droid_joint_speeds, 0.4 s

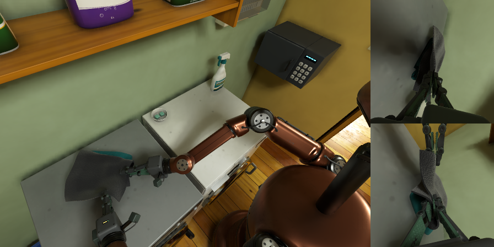R joints 133 9 -111 76 16 -26 39, 691 442 81, 58 75 -33, 29 18 94, 6. L joints 101 131 -98 109 -34 21 -137, 636 543 120, 88 -18 -44, 43 -9 90, 3. Torso joints 155. Camera 330 475 842, 42 -43 -80, -65 -76 7

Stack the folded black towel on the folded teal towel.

[-0.01, 0.01, 0.01, -0.02, -0.02, 0.01, 0.00, 0.88, 0.00, 0.00, 0.00, 0.00, 0.00, 0.00, 0.00, 1.00, 0.000]
